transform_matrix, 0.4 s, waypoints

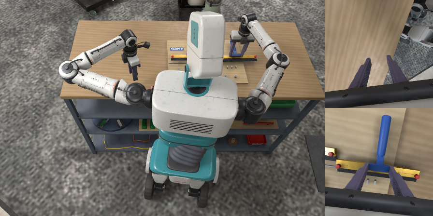R 603 -239 56, 1 0 -100, 18 -98 0, 59. L 305 324 109, -1 0 -100, -83 -55 1, 45. Base. Camera -572 52 1206, 53 7 -84, 15 -99 2
right matrix: 0.984 0.177 0.006 0.603 0.177 -0.984 0.003 -0.239 0.006 -0.002 -1.000 0.056; gripper: 0.059
left matrix: 0.552 -0.834 -0.007 0.305 -0.834 -0.552 -0.003 0.324 -0.001 0.007 -1.000 0.109; gripper: 0.045
base: 0.000 0.000 0.000

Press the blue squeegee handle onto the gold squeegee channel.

right matrix: 0.986 0.169 0.006 0.601 0.169 -0.986 0.002 -0.238 0.006 -0.001 -1.000 0.048; gripper: 0.049
